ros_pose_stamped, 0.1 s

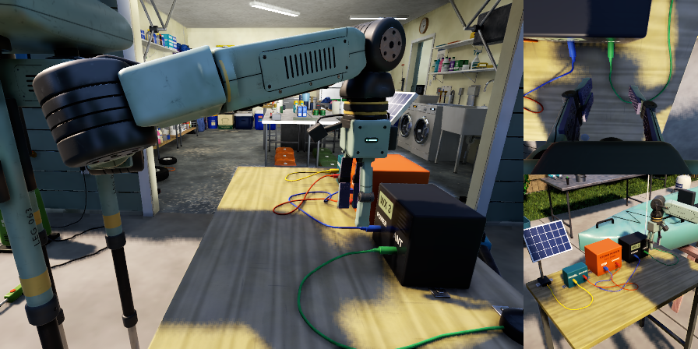R 714 -153 925, 2 0 -100, 0 -100 0, 60. Base. Camera 575 -605 1118, -4 95 -29, 100 5 1
pose: {position: {x: 0.7137, y: -0.1530, z: 0.9252}, orientation: {x: 1.000, y: 0.000, z: 0.011, w: 0.001}}
gripper: {position: 0.0604}
base: {forward: 0.0000, left: 0.0000, turn_left: 0.000}

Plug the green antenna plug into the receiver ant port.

pose: {position: {x: 0.6824, y: -0.1530, z: 0.9432}, orientation: {x: 1.000, y: 0.001, z: 0.005, w: 0.000}}
base: {forward: 0.0002, left: 0.0000, turn_left: 0.000}
